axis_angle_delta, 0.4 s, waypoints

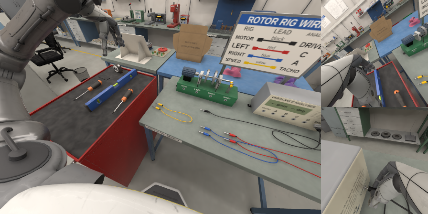R 664 -730 44, 53 24 -82, -18 -91 -38, 0, tips 18 38 122, 19 60 123, 7 48 68, -11 47 60. L 567 361 390, 0 0 -100, -100 0 0, 104, tips 9 10 133, 25 -112 135, 6 -113 135, -11 -113 131. Base. Camera 129 21 565, 65 19 -74, 28 -96 0

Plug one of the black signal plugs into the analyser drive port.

right position: 1.6 -0.2 0.0; rotation: 0.05 -0.99 -0.12 0.2; gripper: 0.0; thumb: 0.3 2.8 -1.3; index: 0.6 -2.6 -1.8; middle: 0.0 0.0 0.0; ring: 0.0 0.0 0.0
left position: 0.2 0.0 -0.1; rotation: -0.62 0.78 -0.07 0.1
base: 0.0 0.0 0.0
